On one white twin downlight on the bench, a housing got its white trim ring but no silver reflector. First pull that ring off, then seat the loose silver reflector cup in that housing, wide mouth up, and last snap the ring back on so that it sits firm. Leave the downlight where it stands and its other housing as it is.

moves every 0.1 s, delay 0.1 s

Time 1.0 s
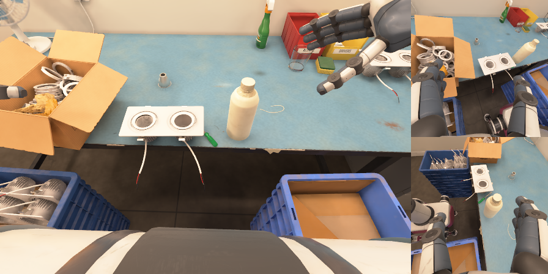C553 R557556336426566513510492599126t500425645i523574647m500574647r477574647e639514259 L410557317538558572591489461126t500576645i523426647m500426647r477426647e363533200

hold
Li500498499r500498499
Li500490495r500490495
Li500486493r500486493
Li500480489r500480489
Li500485491r500485491
Li500487491r500487491
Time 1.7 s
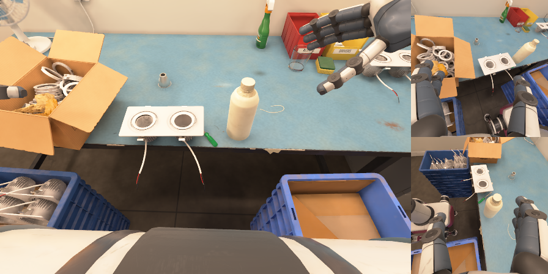C553 R557556336426566513510492599126t500425645i523574647m500574647r477574647e639514259 L410557317538558573591489461126t500576645i523407637m500426647r477407637e363533200

Li500491492r500491492
hold
hold
Ri500503499r500503499
Ri500511495r500511495 Li500499500r500499500
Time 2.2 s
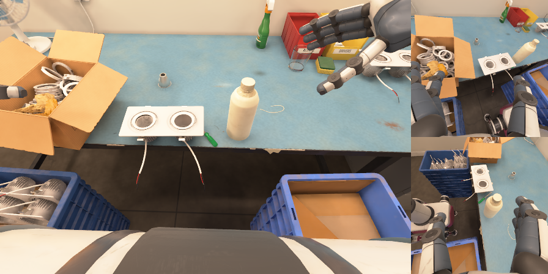C553 R557556336426566513510492599126t500425645i523574647m500574647r477574647e639514259 L410557317538558573591489461126t500576645i523398629m500426647r477398629e363533200

Ri500517491r500517491 Li500500501r500500501
Ri500521487r500521487 Li500500501r500500501
Ri500517489r500517489
Ri500512492r500512492
Ri500508494r500508494 Li500499499r500499499
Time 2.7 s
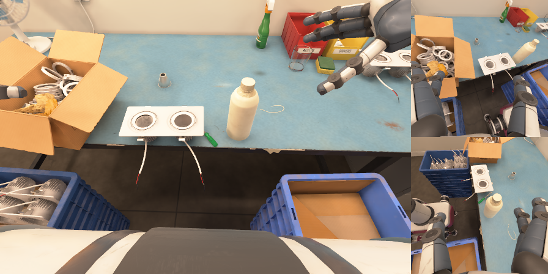C553 R557556336426566513510492599126t500424645i523599633m500574647r477599633e639514259 L410557317538558573591489461126t500576645i523399630m500426647r477399630e363533200

hold
hold
R499501501500500499500
R497504504500500496500
R493508509501500492500e491492513
R488513516501500487500e485491523
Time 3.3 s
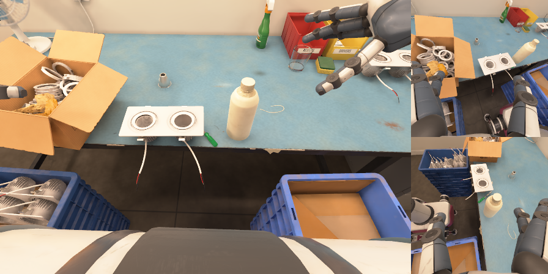C553 R556557337428569513509491599126t500424645i523602629m500574647r477602629e637512262 L410557317538558573591489461126t500576645i523399630m500426647r477399630e363533200

R482517522502500482500e476488534
R474519528505500479500e468487541
R464519532508500479500e461487544
R454519534510499480500e455492548
R442518533513498483500e448497547
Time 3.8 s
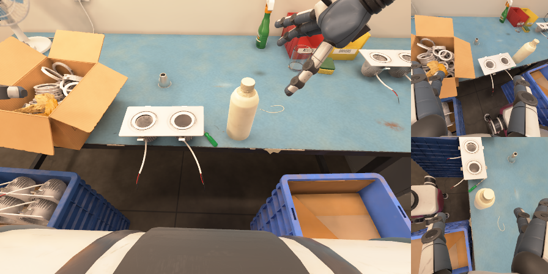C553 R543566351455587519504481598126t500424645i523602629m500574647r477602629e619506283 L410557317538558573592489461126t500576645i523399630m500426647r477399630e363533200

R432516529515497487500e446504545
R424512522515496491500e443508541
R421511514515496495500e445512535
R424509508513496499500e450513527
R433505502511496502500e458513520
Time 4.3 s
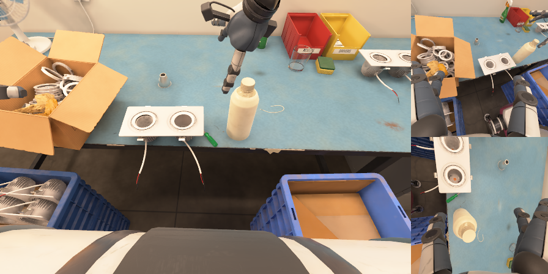C554 R507574363469587538493458591126t500424645i523602629m500574647r477602629e591510303 L410557317538558572592489461126t500576645i523399630m500426647r477399630e363533200

R447502497509497503500e469511513
R465502497506498503500e480509508
R482500499e491506504
Re498502501
hold
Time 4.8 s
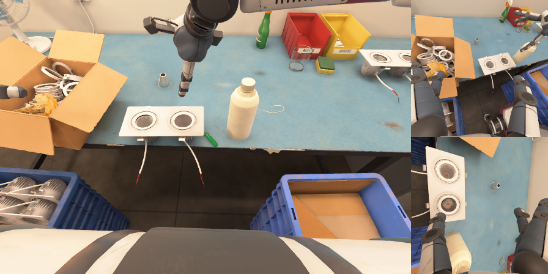C553 R487575363465582545491449585126t500424645i523602629m500574647r477602629e580514307 L410557317538558573591489461126t500576645i523399630m500426647r477399630e363533200

hold
hold
Rt500504500m500496500 L507502505500503500500t500496500i500499499m500504500r500499499
Rt500512500m500488500 L516505510500507501500t500488500m500512500
L523506515500510501500m500512500
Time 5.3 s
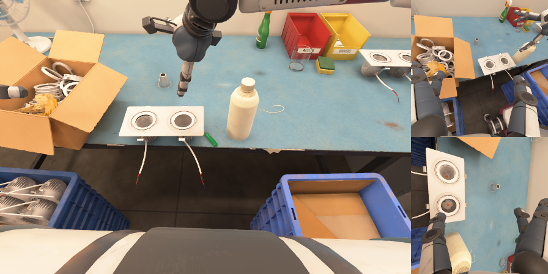C553 R487575363464582545491449585126t500427645i523602629m500571647r477602629e580514308 L412557319540558571590489458126t500573645i523399630m500428647r477399630e362534204

Rt500510499m500489499 L527506518501512501500t500490499m500511499
Rt500508499m500489499 L529506519501514502500t500492499m500511499
Rt500507500m500489500 L530505520501514502500t500493500m500512500
Rt500506500m500488500 L530504520501514501500t500494500m500513500
Rt500506500m500487500 L530503519501515501500t500494500m500513501
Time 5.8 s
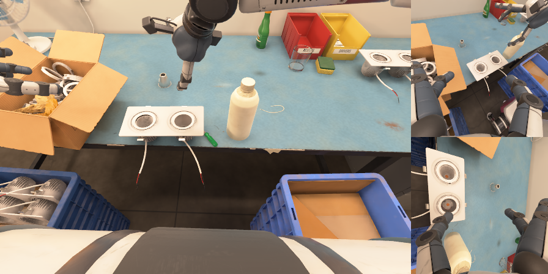C553 R487575362465582545491449585094t500441645i523602629m500553646r477602629e580514307 L427560328554558561578492438094t500559645i523399631m500448646r477399631e358537226

Rt500507500m500495500 L529502519501515502500t500493500m500505500
Rt500508500m500495500 L528503519501515502500t500492500m500505500
Rt500509500m500497500 L528503519501515502500t500491500m500503500
Rt500509500 L528503518501515502500t500490500
Rt500502500m500493500 L528503518500514501500t500497500m500508500
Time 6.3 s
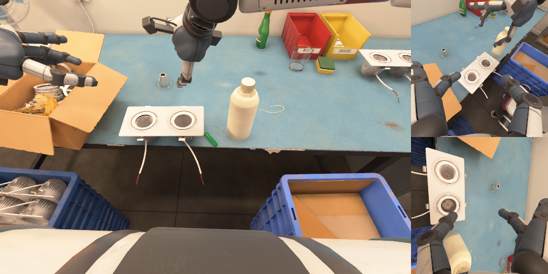C553 R487575362465582545491449585075t500450645i523602629m500543646r477602629e580514307 L443562338567560545558496419074t500550645i523399631m500458647r477399631e360541250

Rt500518498i500498502m500468493r500498502 L527503518500514501500t500482498i500501500m500532492r500501500
Rt500502499i500500499m500500501r500500499 L527504518501514502500t500498500i500498498m500499500r500498498e516510542
Rt500502500m500507501 L527505518501515502500t500499500m500492501
Rt500501500m500513502 L527507518501515502500t500499500i500497498m500486503r500497498
Rt500499500i500504496m500508500r500504496 L527508518501515502500t500501500i500496496m500492501r500496496
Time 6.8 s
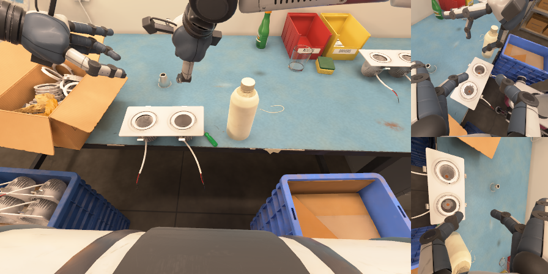C553 R487575363465582545491449585061t500458645i523599632m500536647r477599632e580514307 L457564347575562526534497406061t500542645i523401632m500464647r477401632e368546272

Ri500504496r500504496 L526511517501514501500i500497497m500497500r500497497
Ri500504496r500504496 L524514516501514501500
L520519513501513502500
L515522510501512502500t500501500
L509521507501509501500e515512515
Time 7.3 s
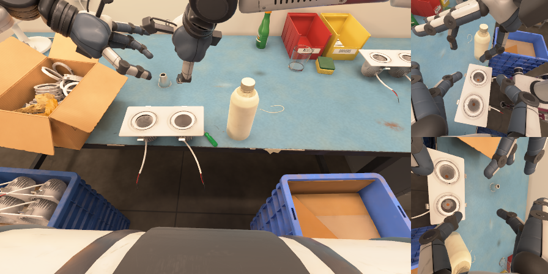C554 R487575363465582545491449585065t500458645i523599633m500541647r477599633e580514307 L469572355577564506509499400065t500542645i523397629m500459647r477397629e380550288

Ri500504496r500504496 L504517504501507501500
L501510501
L500504500500501500500
Ri500504496r500504496
hold
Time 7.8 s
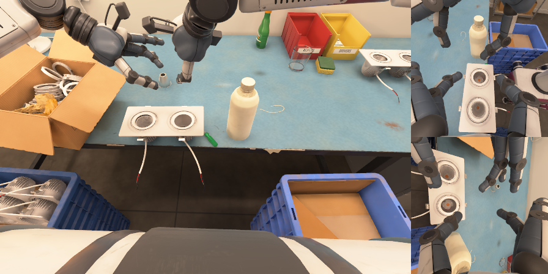C553 R487575362464582545491449585065t500458645i523598633m500541647r477598633e580514307 L471578356577564500500500400065t500542645i523397629m500459647r477397629e383552290

R500501500
Ri500504496r500504496
R500501500 L500500500
R500506501e496490498 L500506500499500500500e497492501
R500515501499499500500e492483498 L500515501e494488503
R499523501i500506494r500504496e489485499 L499522502499500500500e492492505
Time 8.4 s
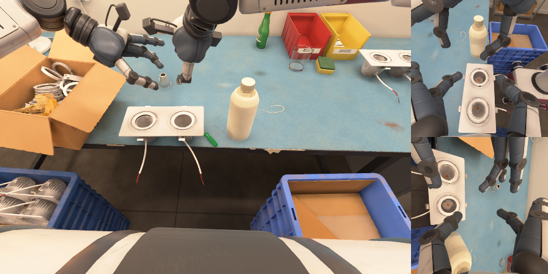C553 R486576362464582545491449585065t500458645i523598633m500541647r477598633e578510306 L471579355577564500500499400065t500542645i523397629m500459647r477397629e382549290

R500529502499500500500e487489501 L499528502499500500500e492497507
R500530502i500504496e486493502 L500530501499500500500e492502508
R500527501499500500500i500504496e488498503 L500528501e493507508
R500523500r500504496e490501504 L500523500e493510507
R500522499i500504496e490501503 L500522500e493511507
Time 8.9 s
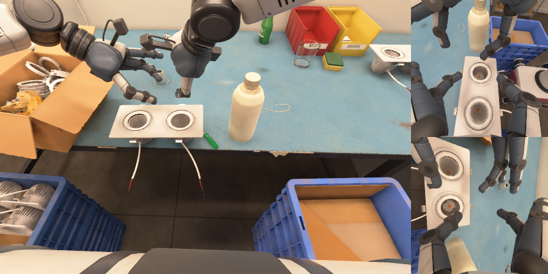C554 R486579351464583543490451586065t500458645i523598633m500541647r477598633e572496297 L471582345577564499500498400065t500542645i523397629m500459647r477397629e378539283

R500522500e489502503 L500522499e493512507
R500521500e488502502 L500521500e493513507
R500520500e487501499 L500520500e494513507
R500517498i500504496r500504496e486500497 L500517499e494512506
R500514498501500500500e492504498 L500514499501500500500e494509504
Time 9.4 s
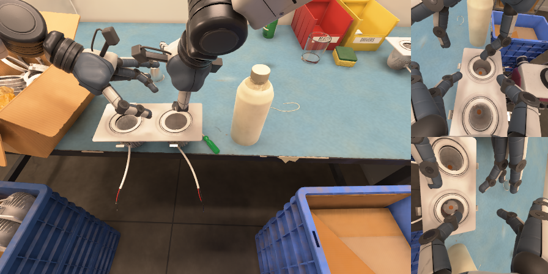C554 R486576338464583543490451586065t500458645i523598633m500541647r477597634e565482284 L470579332577564499500498400065t500542645i523397629m500459647r477397629e374531273

R500510499e507514507 L500509499e494508503
R500503499502500500500e514515509 L500503499501500500500e497500501
R501497500i500506494r500504497e510507504 L501498499e500493499
R500496498e503500500 L500496498501500500500
Ri500504496e499500501
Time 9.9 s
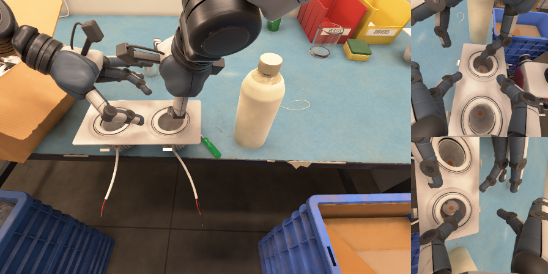C554 R486569329464581545491448585065t500458645i523598633m500541647r477597634e568477277 L470572323577564500501500400065t500542645i523397629m500459647r477397629e372522265

Ri500504496r500504496
hold
Rt500504500i500504496m500496500 L500502499
R499503500t500512500m500488500e502503503 L499509498
R499506500m500488500e503508507 L498517498
